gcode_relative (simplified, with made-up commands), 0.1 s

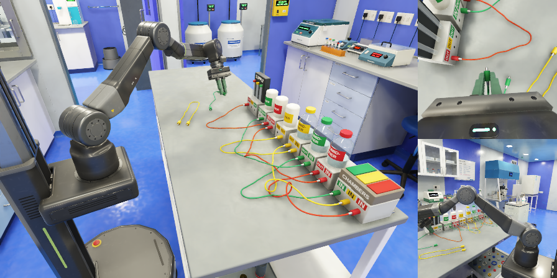R 705 219 95, 1 -47 -88, -100 -3 0, 12. Base. Camera 125 -812 547, 37 77 -53, 90 -44 -2

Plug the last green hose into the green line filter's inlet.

G91 G1 X2.4 Y-18.7 Z0.2 A0.1 B0.1 C7.7 S0.0
